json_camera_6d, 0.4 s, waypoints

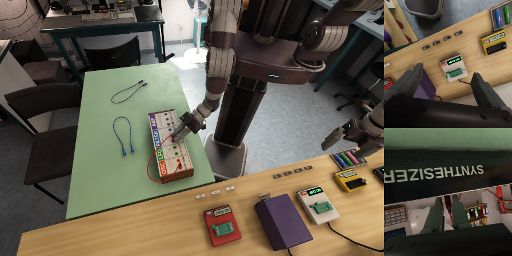R -75 42 824, -73 69 -4, 62 63 -46, 19. L 496 73 599, -4 60 80, 95 27 -16, 94. Base. Camera 765, 4 -61 -79
{"right": {"position": [-0.075, 0.042, 0.824], "rotation": [0.288, 0.357, 0.889, 0.623, 0.635, -0.457], "gripper": 0.019}, "left": {"position": [0.496, 0.073, 0.599], "rotation": [0.315, -0.749, 0.583, 0.948, 0.273, -0.162], "gripper": 0.094}, "base": [0.000, 0.000, 0.000]}

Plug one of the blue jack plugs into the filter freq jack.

{"right": {"position": [-0.075, 0.012, 0.801], "rotation": [0.430, 0.378, 0.820, 0.567, 0.594, -0.571], "gripper": 0.019}, "left": {"position": [0.496, 0.073, 0.599], "rotation": [0.315, -0.748, 0.584, 0.948, 0.273, -0.162], "gripper": 0.094}, "base": [0.000, 0.000, 0.000]}
